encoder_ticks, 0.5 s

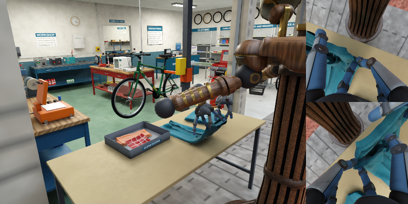R joints 57 72 -104 136 81 -84 80, 392 -116 187, -22 20 -96, 98 2 -22, 0, tips 0 -11 181, 115 0 177, 0 9 182, -115 0 177. L joints 56 71 -105 137 80 -85 58, 380 108 186, -22 -19 -96, -89 44 12, 1, tips 0 9 180, 124 0 174, 0 -12 181, -115 0 177. Torso joints 422. Base. Camera -369 1278 789, 72 -63 -29, -66 -75 -3
2696,2864,860,3594,2973,1089,2963,0,0,-11,181,115,0,177,0,9,182,-115,0,177,2684,2859,854,3610,2961,1084,2704,1,0,9,180,124,0,174,0,-12,181,-115,0,177,422,0,0,2048

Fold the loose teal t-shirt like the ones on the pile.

2713,2894,964,3606,3141,1061,2950,0,0,25,156,115,0,177,0,-39,143,-116,0,177,2692,2887,963,3616,3131,1067,2690,0,0,-23,156,129,0,171,0,34,143,-116,0,177,423,0,0,2048
